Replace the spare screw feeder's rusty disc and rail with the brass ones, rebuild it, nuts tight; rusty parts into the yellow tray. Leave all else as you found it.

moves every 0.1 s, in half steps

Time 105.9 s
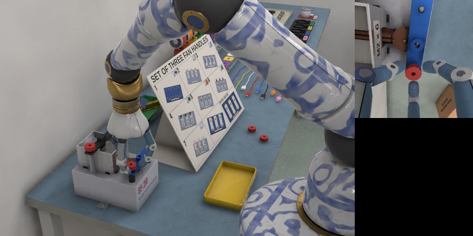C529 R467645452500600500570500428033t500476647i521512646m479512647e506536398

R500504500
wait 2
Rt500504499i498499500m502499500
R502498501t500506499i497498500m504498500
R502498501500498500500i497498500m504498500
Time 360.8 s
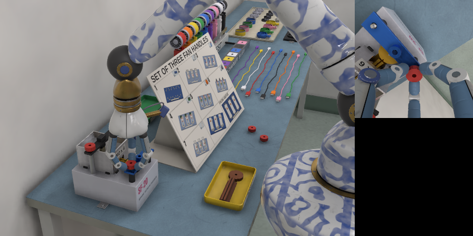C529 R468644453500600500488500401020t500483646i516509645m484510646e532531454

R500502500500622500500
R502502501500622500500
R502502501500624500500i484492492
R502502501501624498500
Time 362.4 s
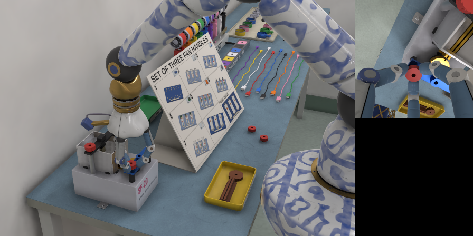C529 R467644452500600500547500588020t500482646i516508645m484508646e524532425

R504502502502622501500
R504502502502622501500
R504500502502614501500
R504498502502574501500
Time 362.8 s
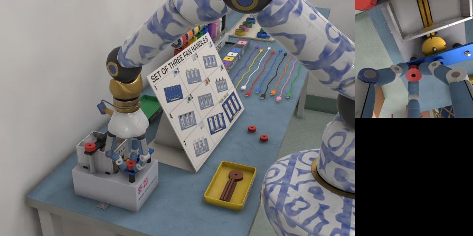C529 R467644452500600500597500523020t500482646i515508645m484508646e523534417

R504494502501530498500
Rt500514493i485493492m515491492
hold
R504494502500500500500
hold
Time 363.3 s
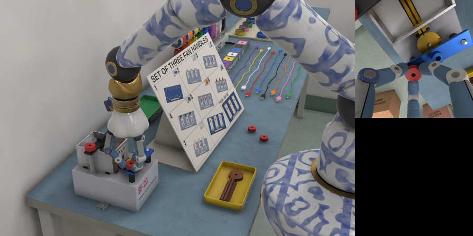C529 R467644452500600500600500510020t500482646i515508645m484508646e522535416

R502498501
hold
R502498501
hold
R502498501
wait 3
Ri486493493
R502496501t500507497i493496497m507496497
R504494502t500499500i499500500m500500501
Ri501500500m499500500
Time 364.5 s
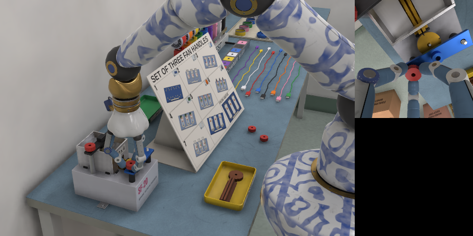C529 R467644452500600500600500509021t500481646i516509646m483509647e522535416

R504496502500490500500t500499500i501501500m499501500
R502498501500452500500t500499499i502501499m499501499
R500500500500408500500t500499499m499501499
R500500500498384499500i502501500m499501499
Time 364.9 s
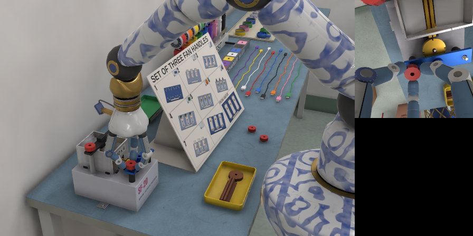C529 R468643453500600500586500551026t500478646i517510645m481510646e523533419

R500500500499378497500
R500500500499378497500
R501500498498378499500
R502500501498380499500
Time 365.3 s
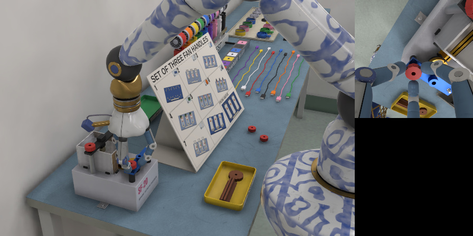C529 R468643453500600500516500599027t500478646i518510646m481510646e525531426

R502500501498380499500
R500500500498378499500
R500500500498378499500
R500500500498378499500
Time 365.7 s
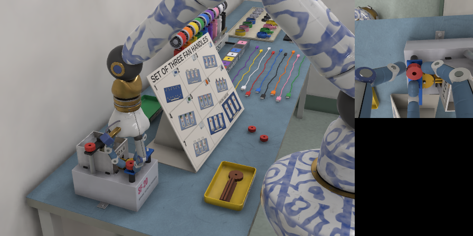C529 R468644453500600500434500575028t500478646i519511646m481510646e527529434

R500500500498380499500
R500500500499378497500
R500500500499378497500
R500500500498378499500
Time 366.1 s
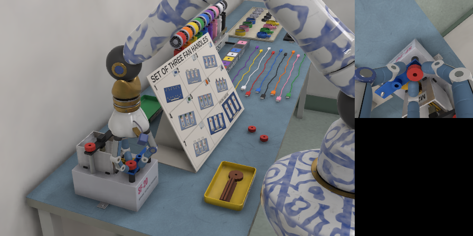C529 R468644453501600500400501498028t500478646i519511646m481510646e529529441

R500500500498380499500
R500500500500380500500
R500500500500380500500
R500500500498378499500i500501500
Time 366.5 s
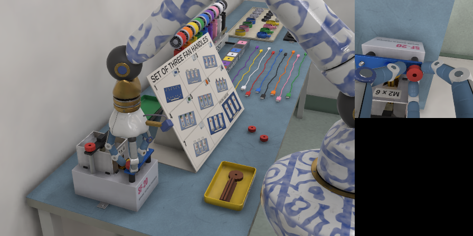C529 R468644453500600501429501430028t500478646i519511646m481510646e530530448

R500500500498378499500t500499500i501501500m499501500
R500500500498378499500t500499501m499501501
R501500498500378500500
R500500500500380500500
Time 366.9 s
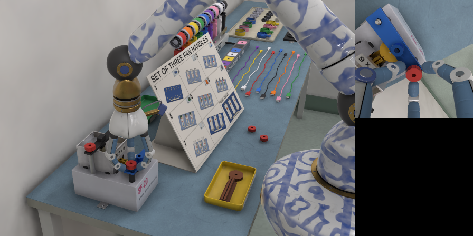C529 R468644453500600501520501402030t500477647i520512646m480511647e532532456

R502500501498380499500
R500500500498378499500
R500500500500386500500i501500501
R500498500500428500500
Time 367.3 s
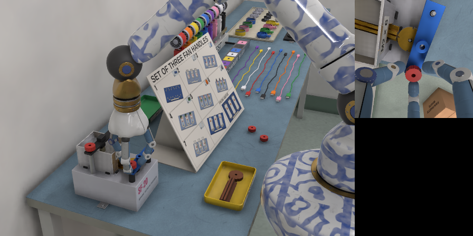C529 R468644453500600500585500448031t500477647i520512646m480511647e533535463

R501500498500472500500
R500500500
hold
Rt500503500i497498500m503499500
Rt500506500i495497500m505498500
